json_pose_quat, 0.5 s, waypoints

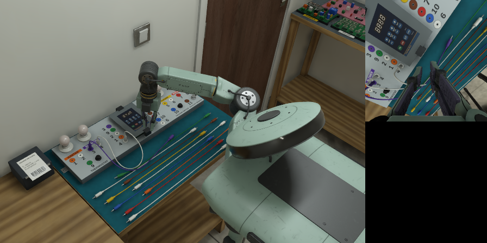R 688 -55 986, -2 3 -100, -83 -56 0, 18. Base. Camera -166 676 2112, 48 -52 -70, -70 -71 5
{"arm": {"position": [0.688, -0.055, 0.986], "rotation": [0.011, -0.884, 0.467, 0.016], "gripper": 0.018}, "base": [0.000, 0.000, 0.000]}

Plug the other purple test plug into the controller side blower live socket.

{"arm": {"position": [0.652, -0.135, 0.939], "rotation": [0.000, -0.783, 0.622, 0.002]}}
